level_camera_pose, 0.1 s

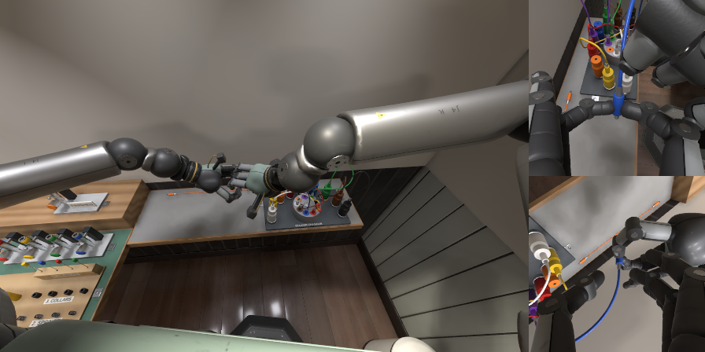R -45 403 342, -46 74 48, -81 -58 11, 29, tips 0 -24 144, 23 41 147, 0 23 147, -23 41 146. L -76 456 380, 78 61 15, 15 6 -99, 4, tips 0 12 129, 23 -83 144, 0 -9 130, -23 -78 145. Base. Camera 1512, 0 72 69, 100 0 0
R489601336454574548419442511029t500500500i500500500m500500500r500500500 L481614345578561515515506401004t500500500i500500500m500500500r500500500 B500500500

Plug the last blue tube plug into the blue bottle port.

R487605340453574548419442511029t500499500r500501500 L481614345578561515515506401000t500483489i500496497m500527478
